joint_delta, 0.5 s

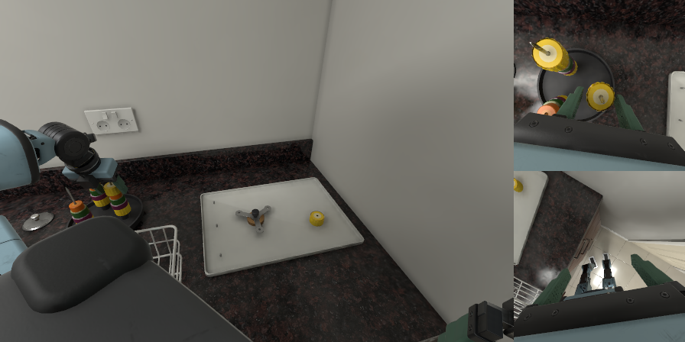R joints 170 22 -128 137 132 -52 79, 257 -111 289, 21 0 -98, 0 -100 0, 110. L joints 81 111 -85 100 83 -61 -150, 268 703 131, 29 21 -93, 60 -80 0, 57. Torso joints 520. Base. Head 35 34. Camera 79 51 553, 68 47 -56, 57 -82 0

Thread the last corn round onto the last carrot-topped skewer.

R496499498499499501499500 L545495609500516347485500 T501 B500500500 E500500
